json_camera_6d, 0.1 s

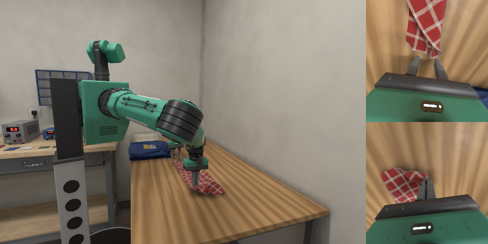R 59 294 830, -1 99 15, -96 3 -28, 3. L -54 250 1227, -1 99 16, -96 4 -28, 40. Base. Camera 477, 1 -99 -15
{"right": {"position": [0.059, 0.294, 0.830], "rotation": [0.277, 0.151, -0.949, -0.961, 0.031, -0.276], "gripper": 0.003}, "left": {"position": [-0.054, 0.250, 1.227], "rotation": [0.282, 0.153, -0.947, -0.959, 0.036, -0.280], "gripper": 0.040}, "base": [0.000, 0.000, 0.000]}

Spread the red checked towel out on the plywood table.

{"right": {"position": [0.059, 0.294, 0.830], "rotation": [0.278, 0.152, -0.948, -0.960, 0.033, -0.276], "gripper": 0.006}, "left": {"position": [-0.047, 0.234, 1.227], "rotation": [0.282, 0.152, -0.947, -0.959, 0.038, -0.280], "gripper": 0.040}, "base": [0.000, 0.000, -0.001]}
